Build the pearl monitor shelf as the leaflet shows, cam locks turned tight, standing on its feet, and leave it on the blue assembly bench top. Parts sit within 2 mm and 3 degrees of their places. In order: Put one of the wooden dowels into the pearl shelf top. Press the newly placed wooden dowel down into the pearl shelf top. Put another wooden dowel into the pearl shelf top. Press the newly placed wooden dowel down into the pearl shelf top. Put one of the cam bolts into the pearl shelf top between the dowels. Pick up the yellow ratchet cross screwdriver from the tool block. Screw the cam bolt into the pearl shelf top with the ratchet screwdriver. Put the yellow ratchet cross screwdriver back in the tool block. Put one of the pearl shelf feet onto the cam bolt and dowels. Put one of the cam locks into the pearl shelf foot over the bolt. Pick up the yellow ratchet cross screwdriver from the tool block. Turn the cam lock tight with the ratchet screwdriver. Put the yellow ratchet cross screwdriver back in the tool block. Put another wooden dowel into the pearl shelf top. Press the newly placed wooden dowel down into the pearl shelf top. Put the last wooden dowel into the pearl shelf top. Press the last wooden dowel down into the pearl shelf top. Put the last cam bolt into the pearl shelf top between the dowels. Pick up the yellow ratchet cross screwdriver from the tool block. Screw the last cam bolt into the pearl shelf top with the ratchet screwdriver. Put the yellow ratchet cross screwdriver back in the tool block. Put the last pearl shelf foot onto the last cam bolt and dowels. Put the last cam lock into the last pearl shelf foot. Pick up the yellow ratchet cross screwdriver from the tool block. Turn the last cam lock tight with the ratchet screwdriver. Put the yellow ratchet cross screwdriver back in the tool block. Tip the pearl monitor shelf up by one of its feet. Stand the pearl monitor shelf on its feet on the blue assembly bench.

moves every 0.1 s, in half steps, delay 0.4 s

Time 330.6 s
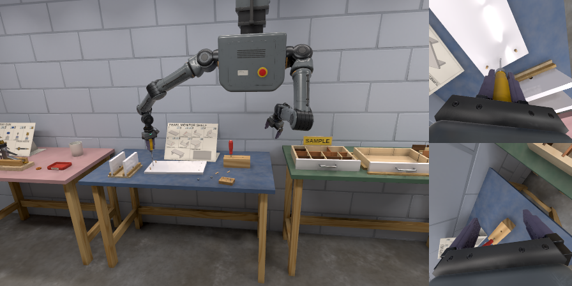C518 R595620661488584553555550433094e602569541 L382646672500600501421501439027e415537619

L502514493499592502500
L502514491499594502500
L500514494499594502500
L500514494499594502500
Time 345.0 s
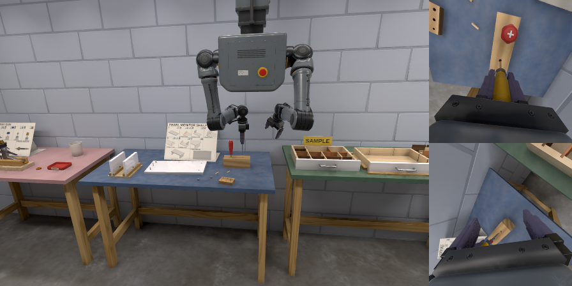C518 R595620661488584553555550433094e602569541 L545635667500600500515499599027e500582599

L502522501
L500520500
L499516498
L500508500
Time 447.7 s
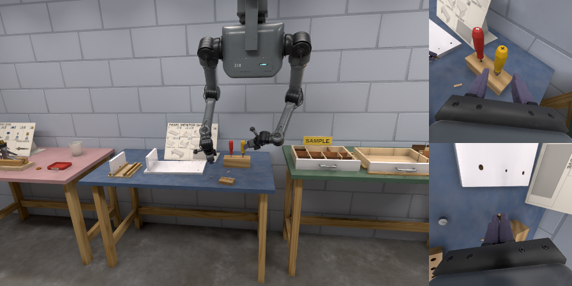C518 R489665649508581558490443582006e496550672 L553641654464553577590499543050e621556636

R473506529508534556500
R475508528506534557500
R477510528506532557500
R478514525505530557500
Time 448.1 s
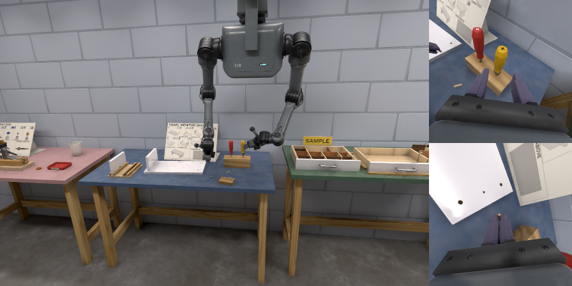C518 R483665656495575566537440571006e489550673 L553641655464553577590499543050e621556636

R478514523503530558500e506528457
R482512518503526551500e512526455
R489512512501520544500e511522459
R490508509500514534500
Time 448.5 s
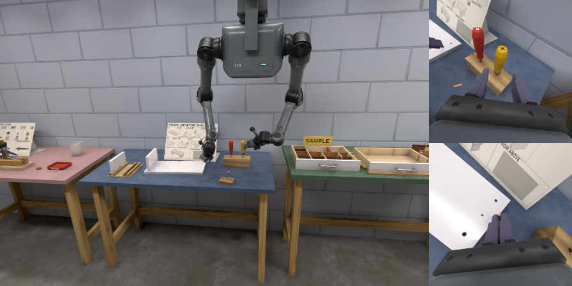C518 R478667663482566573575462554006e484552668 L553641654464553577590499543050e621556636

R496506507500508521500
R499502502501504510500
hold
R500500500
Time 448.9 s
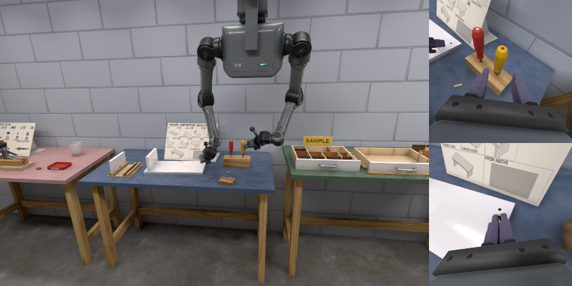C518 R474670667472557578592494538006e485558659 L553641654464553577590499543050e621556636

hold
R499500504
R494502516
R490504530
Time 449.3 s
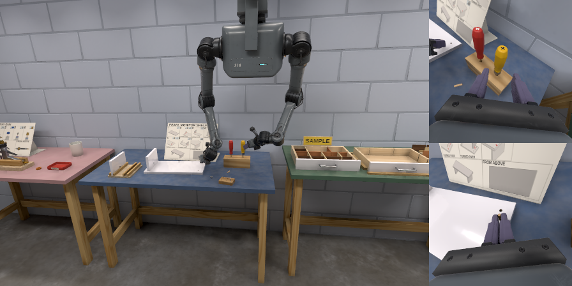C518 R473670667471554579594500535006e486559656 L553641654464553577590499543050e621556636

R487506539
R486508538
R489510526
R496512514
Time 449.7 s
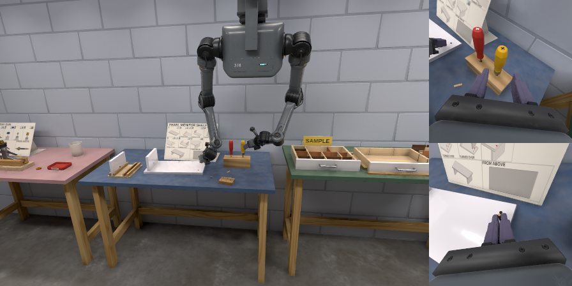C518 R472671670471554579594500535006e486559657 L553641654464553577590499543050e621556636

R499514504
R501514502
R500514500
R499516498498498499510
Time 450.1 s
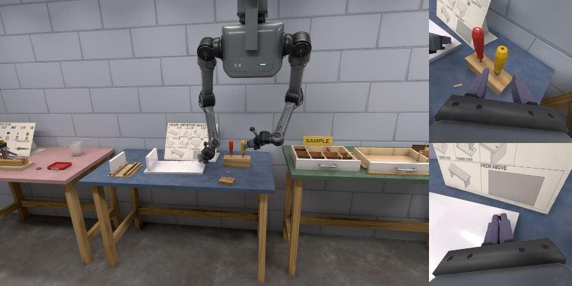C518 R470673677471554579594500535006e487558658 L553641655464553577590499543050e621556636

R501514496
R502508493
hold
hold
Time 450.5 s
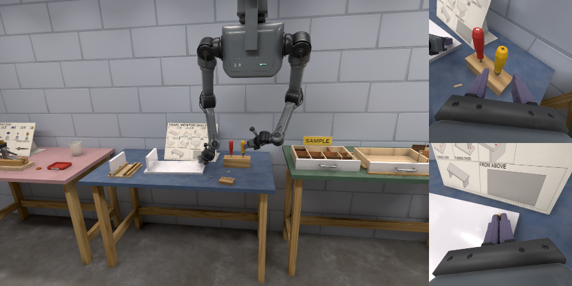C518 R470674678470552580594500535007e488560655 L553641655464553577590499543050e621555636

R499502498
hold
hold
hold
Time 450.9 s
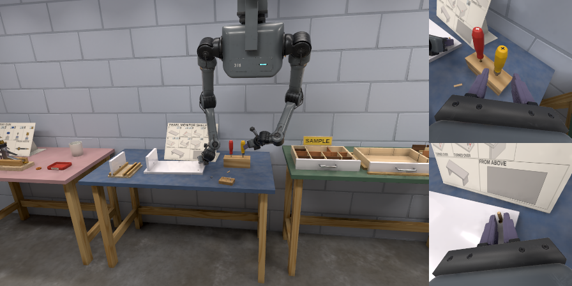C518 R470675677470554579593500536016e488560655 L553641654464553577590499543050e621556636

hold
hold
R499482498
R499458498499500498508
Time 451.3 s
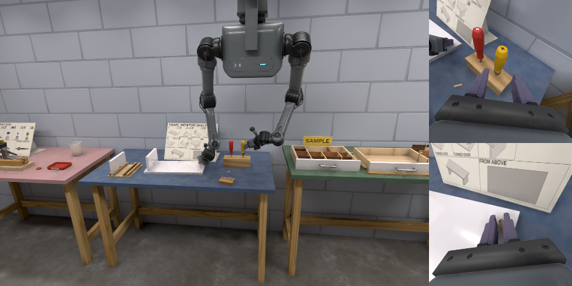C518 R470675677470554579593500536016e488560655 L553641655464553577590499543050e621556636

R499440502505492488500
R500436500507484475500
R501458498511474461500
R501484498516464449500
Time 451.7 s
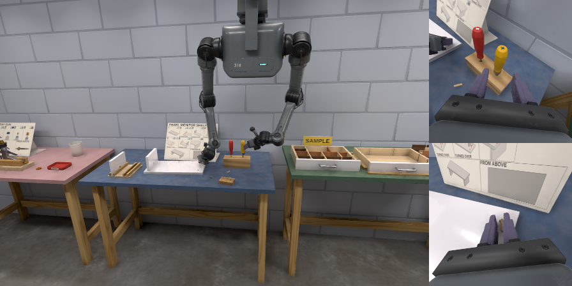C518 R470673677470555578593500536016e488559657 L553641654464553577590499543050e621556636

R503496495519460444500
R503498495517460445500
R501498498515462445500
R501500498517462445500
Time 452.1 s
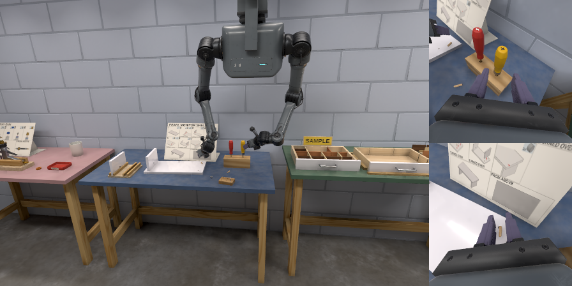C518 R470662677471556577584476549024e480551669 L553641655464553577590499543050e621556636

R501500496515460445500
R501498496515458445500
R501498498515458445500
R503500497516460447500
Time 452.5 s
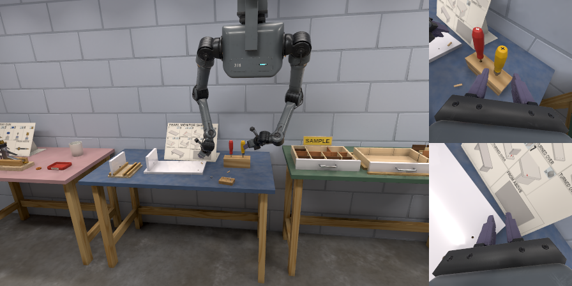C518 R470662676472559576548440564024e476549672 L553641655464553577590499543050e621556636

R503498495514458448500
R501498496514458448500
R499500498514458448500
R502500493514456448500
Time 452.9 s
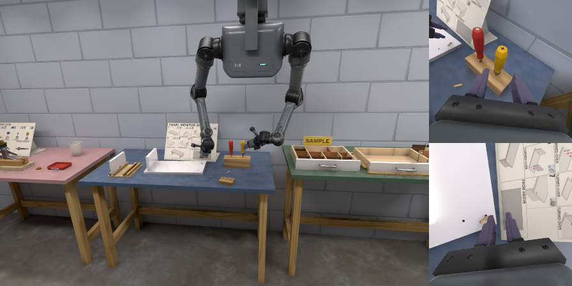C518 R471661675473562574497423563024e473547673 L553641654464553577590499543050e621556636

R502498493514456448500
R501498496514456448500e492498500
R501500498514456448500
R504500499512454450500
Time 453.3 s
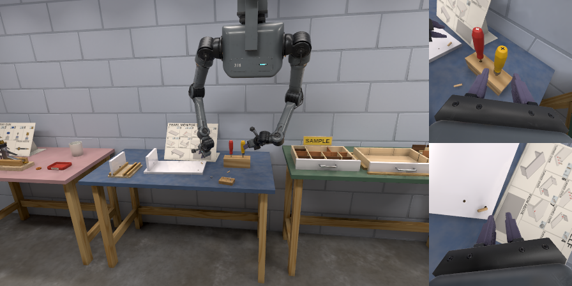C518 R471661674475565572447428546024e470546673 L553641654464553577590499543050e621556636

R501498496512454450500
R501498496512456450500
R501500496510460457500
R501500498510464464500
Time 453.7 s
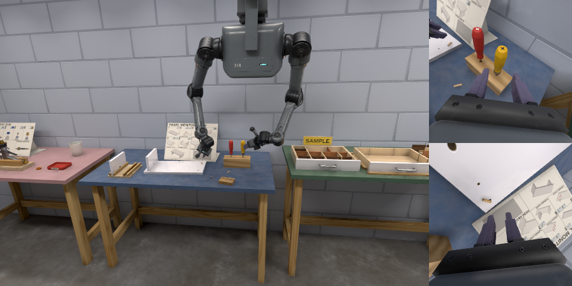C518 R472661673476567570412454514024e467546672 L553641655464553577590499543050e621556636

R501500498507474473500
R501500498503484482500
R500500500503492491500
R500500500
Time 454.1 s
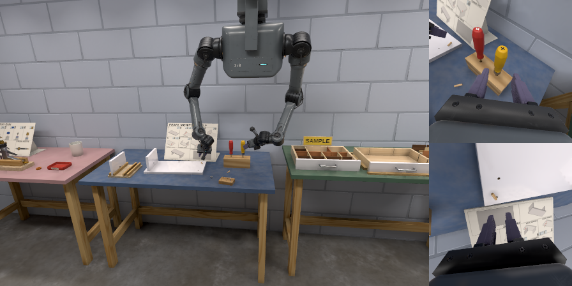C518 R472661672477570568403487480024e462546669 L553641654464553577590499543050e621556636

R500500500500500500500
hold
R501504502
R499520504
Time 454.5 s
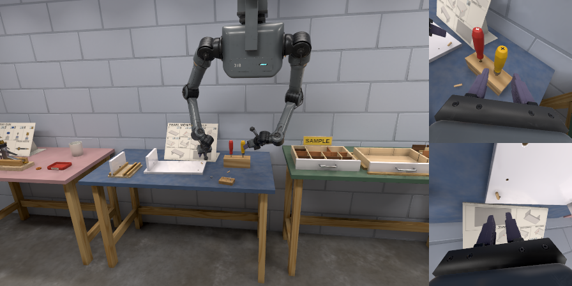C518 R472661672478570568405500469024e460546667 L553641654464553577590499543050e621556636

R498540507
R495554510e505522469
R495558512498500499500
R497544511
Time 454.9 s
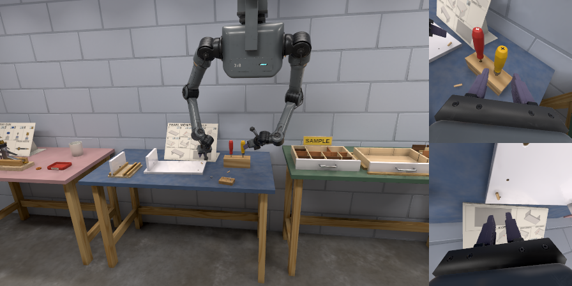C518 R472662672478570567405500469024e460546667 L553641654464553577590499543050e621556636

R497528505
R499514502
hold
hold
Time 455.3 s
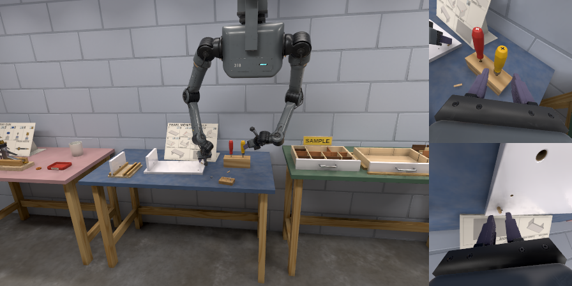C518 R471673675478571567405500469024e461551660 L553641655464553577590499543050e621556636

R500500500500498500476
hold
R500500500500500500500
hold
hold
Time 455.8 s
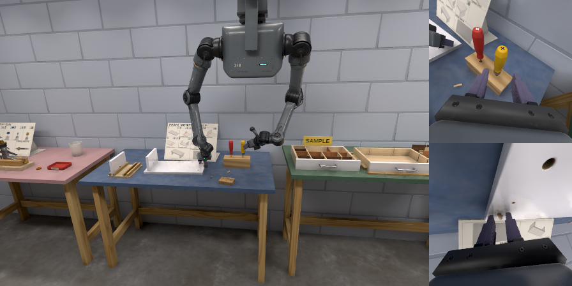C518 R471676675478571567405500469024e462553658 L553641654464553577590499543050e621556636

hold
hold
hold
R500480500
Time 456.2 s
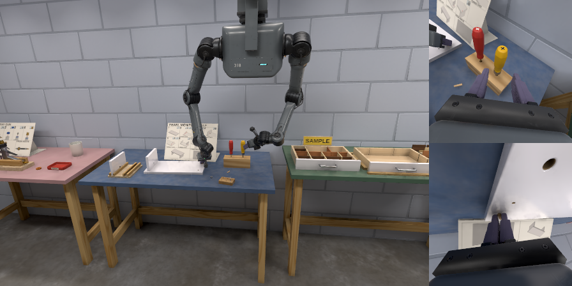C518 R471676675477571567405500468007e462553657 L553641654464553577590499543050e621556636

R500458500501502502500
R498454501498514513500
R501462498493528525500
R503480497488538537500
R501496498486544544500
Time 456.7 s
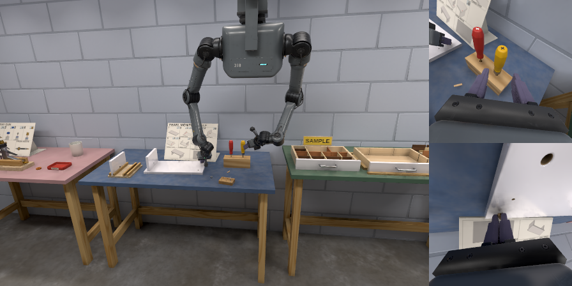C518 R471673675478571567405500468006e461552659 L553641654464553577590499543050e621556636

R501504496485548546500
R501504496483548547500e527496519
R503504495483548547500
R503504497483548547500
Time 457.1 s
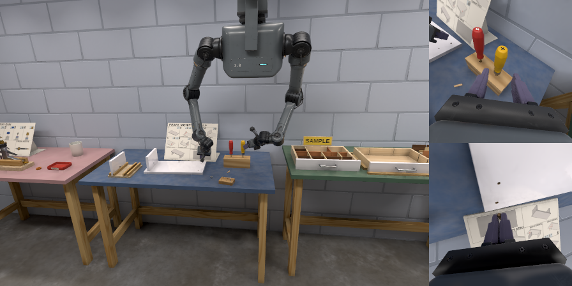C518 R471666675478570567403477492006e461547667 L553641655464553577590499543050e621556636

R500504494483546547500
R501504496483546547500
R503504495485548546500
R501504496485548546500
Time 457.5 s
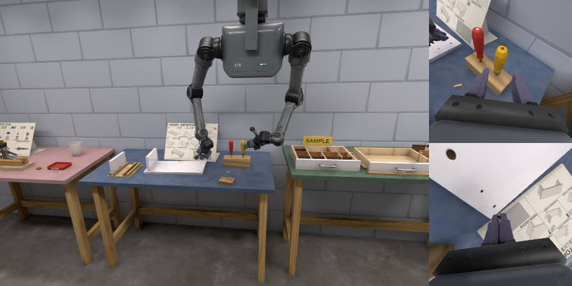C518 R472667674478571567421446531006e467547670 L553641655464553577590499543050e621555636

R501504496483548547500
R501504498482546545500
R503504497482546545500
R501504496483548547500
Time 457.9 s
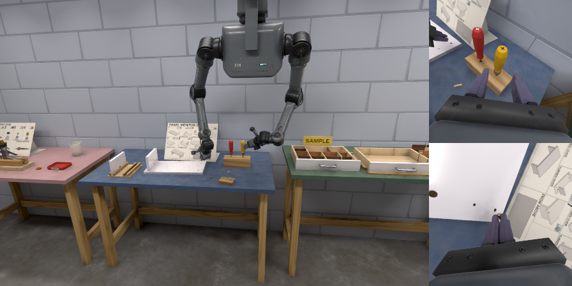C518 R472668672477571567462430560006e471547672 L553641654464553577590499543050e621556636

R501504496485548546500
R503504495484548544500
R503504495482548545500e534510496
R501504496483546547500
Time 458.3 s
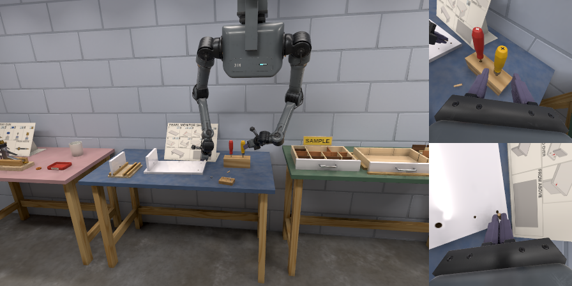C518 R472669672476571566512435575006e476548673 L553641654464553577590499543050e621556636

R501504496485546546500
R500504494484546544500
R501502496485542540500
R501502498486536536500
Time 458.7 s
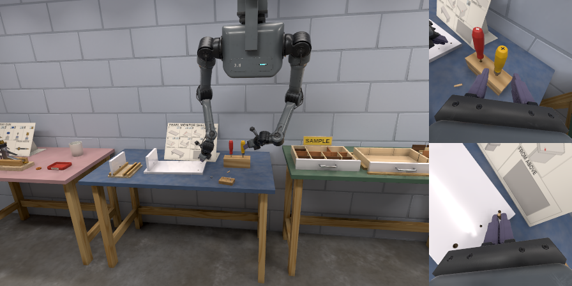C518 R472670671476571566560457568006e483550672 L553641654464553577590499543050e621556636

R501502498491526526500
R501502498494516516500
R499502498497508509500
R500500500
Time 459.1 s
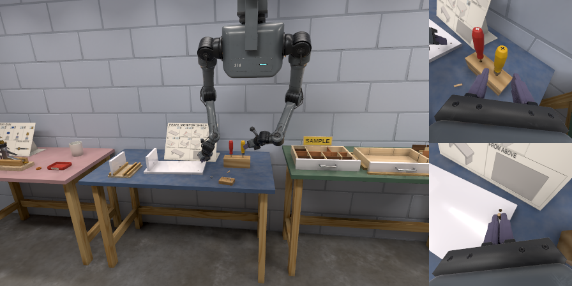C518 R472670670475571566588488545006e489552670 L553641654464553577590499543050e621556636

hold
hold
R493504519
R488508535501500498500
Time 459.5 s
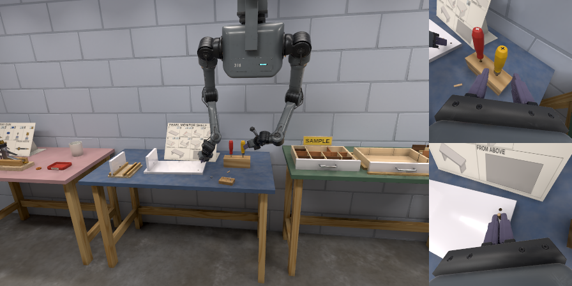C518 R472671669475571566594501535006e492553668 L553641654464553577590499543050e621556636

R488510535
R492512523
R497514509
R499514502
R500514500
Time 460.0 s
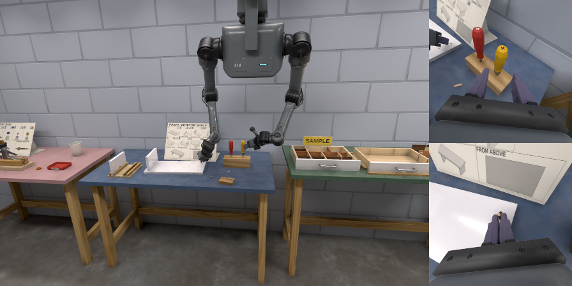C518 R471672673475571566593500535006e493552669 L553641654464553577590499543050e621556636

R500514500500500500510
R500506500
R500502500
hold
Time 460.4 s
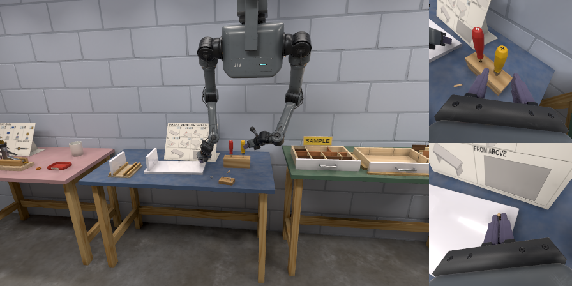C518 R470675676475571566593499536006e493553668 L553641654464553577590499543050e621556636

hold
hold
R498480501
R497462503496500499500
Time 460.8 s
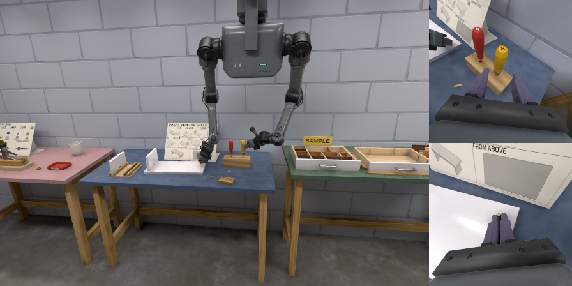C518 R470676676475570567594499535014e494554666 L553641655464553577590499543050e621556636

R489466512484500494500
R479478515474500491500
R475490514474500491500
R480502510479500494500
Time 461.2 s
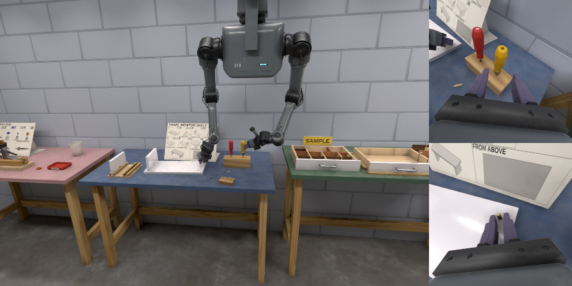C518 R470674676475571566593499536016e493553668 L553641654464553577590499543050e621556636

R493512504
R498516501496500499500
R499514496
R499516496
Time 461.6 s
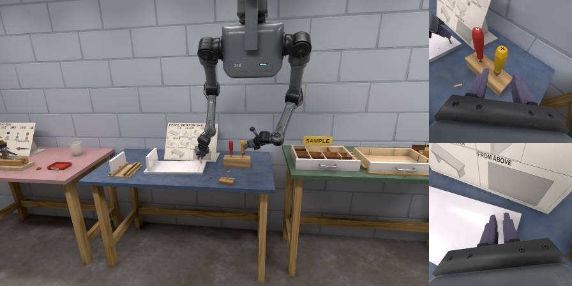C518 R466669679479581555594500535016e497543680 L553641655464553577590499543050e621556636

R499518496
R499518496
hold
R499514496
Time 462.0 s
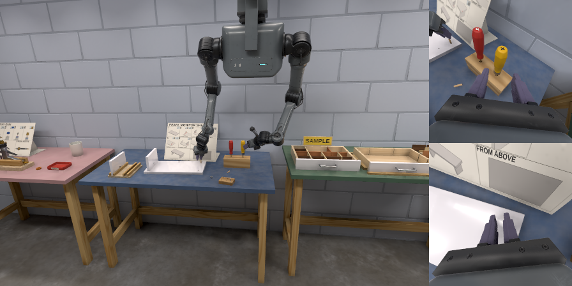C518 R465671680481584551594500535017e498542680 L553641655464553577590499543050e621556636

Re507512488
hold
hold
hold
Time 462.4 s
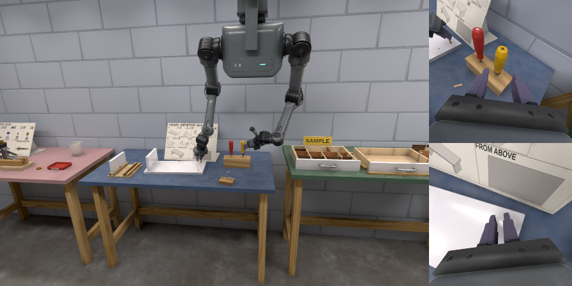C518 R465672680481584551594499535017e497543679 L553641655464553577590499543050e621556636

R499486498
R503460497498496501507
R514452492499484490500
R530464476499470475500
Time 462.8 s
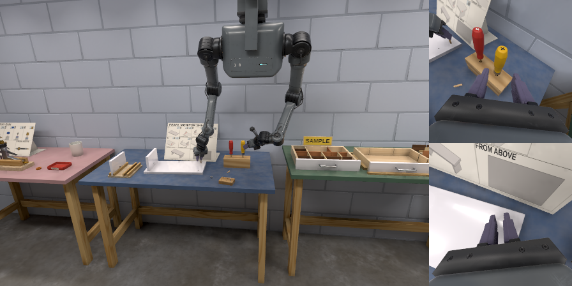C518 R465672680481584551594499535017e499544679 L553641655464553577590499543050e621556636

R543484462500456465500
R550498458500448458500
R554504457499446454500
R554504457499446454500
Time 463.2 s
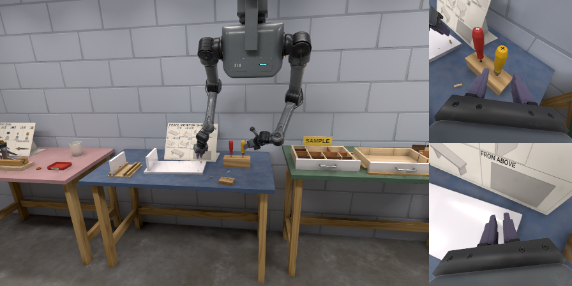C518 R467665679481585549591497540016e499538684 L553641655464553577590499543050e621556636

R552504457499446454500
R552506457499448454500
R552504457499448454500
R554504459498448452500e503528476
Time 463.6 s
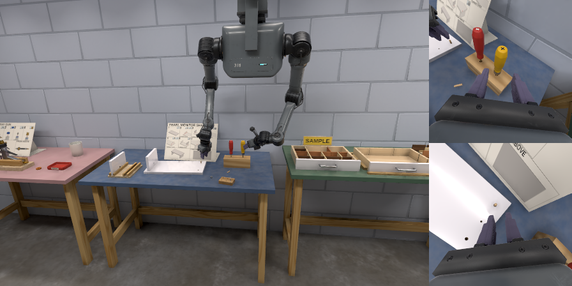C518 R477664670491590544566473570024e493535687 L553641654464553577590499543050e621555636

R553504459498450452500e512534471
R553502461498450451500
R551500462497450449500
R551502462497452449500
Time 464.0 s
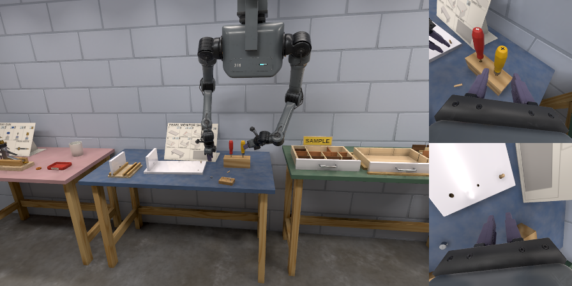C518 R489664660505591542519458589024e489538685 L553641654464553577590499543050e621555636

R553502461497456447500
R551500462497458447500
R546498465496462451500e516546426
R538498472498468457500e510538430
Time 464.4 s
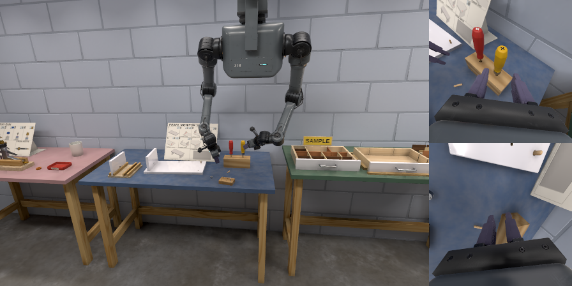C518 R500665652521587545468463587024e491546677 L553641655464553577590499543050e621556636

R528500481498478467500e502528443
R519500486498486478500
R509500495499494490500
hold
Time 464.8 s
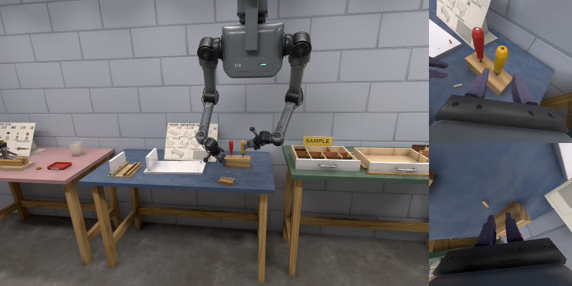C518 R511665643537577552431486571024e494556663 L553641654464553577590499543050e621556636

hold
hold
R501514502
R503530503
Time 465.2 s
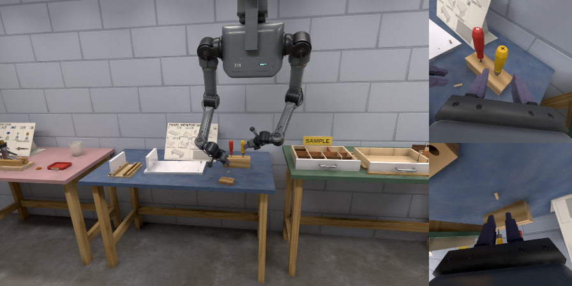C518 R516665640544571555422500562024e494560654 L553641654464553577590499543050e621556636

R507542504
R510550505499498498500
R506546507
R504536505
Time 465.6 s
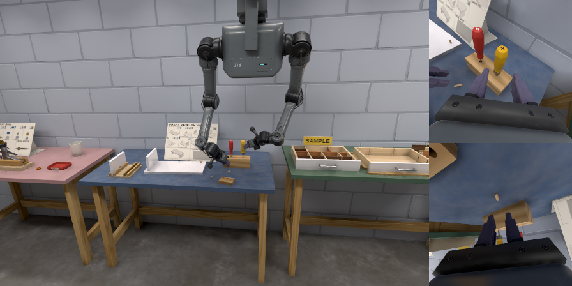C518 R516667641544571556422500562024e493561654 L553641654464553577590499543050e621556636

R503526503
R503518503
R501510502
hold
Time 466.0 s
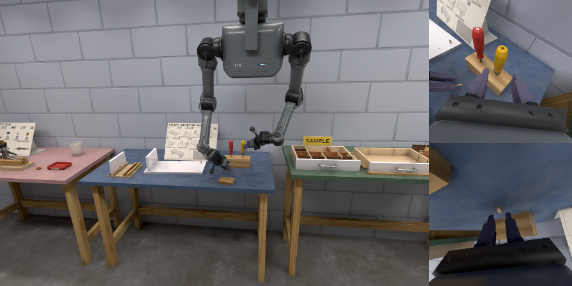C518 R518677642544570556421501562024e489563648 L553641654464553577590499543050e621556636

hold
R499500498501500502476
hold
hold
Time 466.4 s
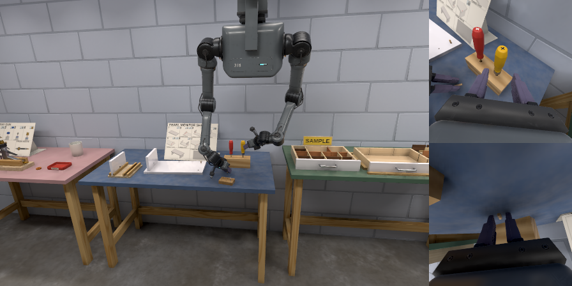C518 R518680643544570556421501562024e488564644 L553641654464553577590499543050e621556636

hold
hold
hold
hold
hold
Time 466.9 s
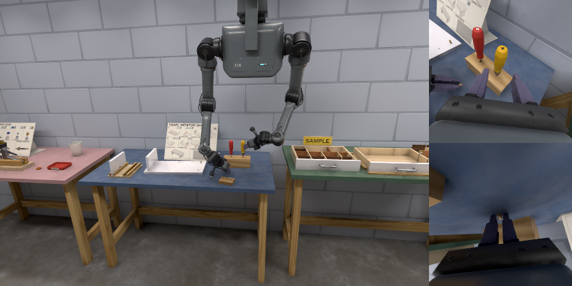C518 R518680642544570556421500562008e488564644 L553641654464553577590499543050e621556636

R502480499
R500460500499502502500e516486545
R492452502502508514500e525478562
R484452501506516527500
R470464498508524541500
R460478499509530552500
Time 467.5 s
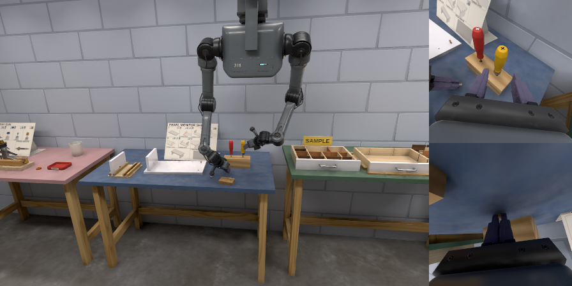C518 R518678642544570556421500562006e488564646 L553641654464553577590499543050e621556636

R456484499508534556500
R453488495506536557500
R449490497505538557500
R445492498503538558500
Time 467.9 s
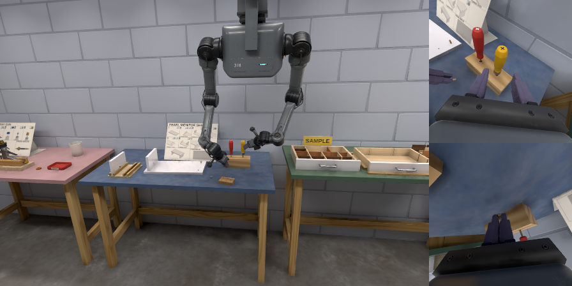C518 R514669642535577554431483570006e493558660 L553641654464553577590499543050e621556636

R443496498500538556500
R443500496500536556500
R443502496498536557500
R444504496496538556500
